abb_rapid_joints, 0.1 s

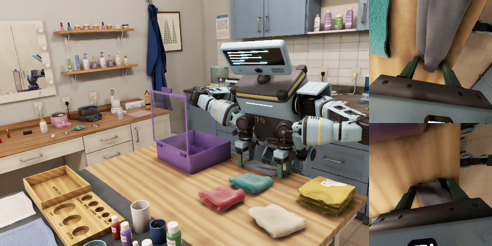R joints 130 0 -108 103 -83 71 8, 376 69 15, -1 -1 -100, -100 -4 1, 78. L joints 105 68 -85 136 80 -88 -19, 364 275 13, 1 0 -100, -100 -4 -1, 59. Torso joints 363. Base. Camera 1442 921 619, -61 -75 -27, -76 64 -7
T_ROB_R: MoveAbsJ [129.9,-0.4,-107.6,102.7,-83.4,71.2,8.3], vmax, fine, tool0;
T_ROB_R: g_MoveTo 78.3;
T_ROB_L: MoveAbsJ [105.2,67.6,-84.7,136.1,79.5,-88.3,-19.4], vmax, fine, tool0;
T_ROB_L: g_MoveTo 58.9;
Set_torso [362.9];
Set_base [0.0,0.0,0.0];

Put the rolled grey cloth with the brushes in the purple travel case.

T_ROB_R: g_MoveTo 62.3;
T_ROB_L: g_MoveTo 47.9;
Set_base [0.0,0.1,0.0];
